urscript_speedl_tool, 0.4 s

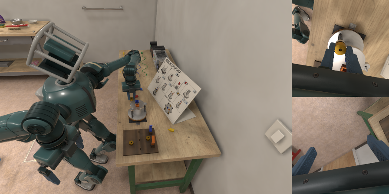R -230 488 237, 0 100 0, 29 0 96, 110. L -75 682 769, 0 100 1, 98 0 21, 23. Base. Camera 820, 2 66 75, 100 -3 0

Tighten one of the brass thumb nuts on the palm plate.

speedl(in_tool([0.000, 0.000, 0.000, 0.00, 0.00, 0.00]), a=5) # right
rq_move(0) # right
speedl(in_tool([-0.001, 0.001, -0.001, 0.00, 0.01, -1.93]), a=5) # left
rq_move(166) # left
set_base([0.000, 0.000, 0.000])
